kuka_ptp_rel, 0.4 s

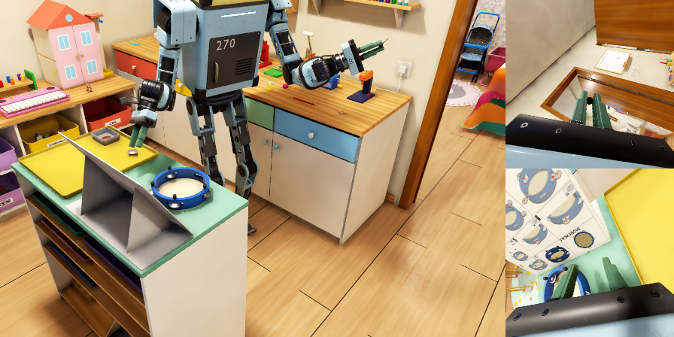R joints -1 5 39 131 -3 -84 55, 282 -562 917, 39 -57 -72, -91 -13 -39, 47. L joints 56 -8 -21 71 -99 -64 -21, 658 219 1239, 59 66 46, 25 39 -88, 11. Torso joints 505. Base. Camera 1501 -975 1608, -67 52 -54, 60 80 3

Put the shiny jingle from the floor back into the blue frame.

R: PTP_REL {A1 11.47, A2 -0.27, A3 -12.35, A4 -6.05, A5 -12.74, A6 -2.74, A7 4.15}
L: PTP_REL {A1 -0.03, A2 0.00, A3 -0.01, A4 -0.05, A5 -0.01, A6 -0.02, A7 0.04}
L: GRIP(0.0)
